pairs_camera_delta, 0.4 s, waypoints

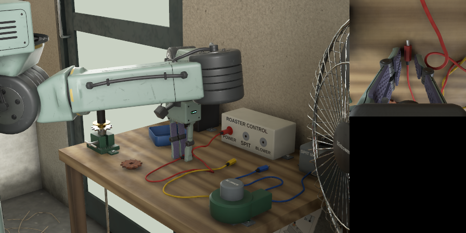R 23 94 1345, 2 95 31, 62 23 -75, 25. Base. Camera 520, -2 -95 -30

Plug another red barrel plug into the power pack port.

position x=+1 y=+0 z=+1 rotation rx=+0.0 ry=+0.1 rz=+0.0 grip=-25 | base forward=+0 left=+0 turn_left=+0.0
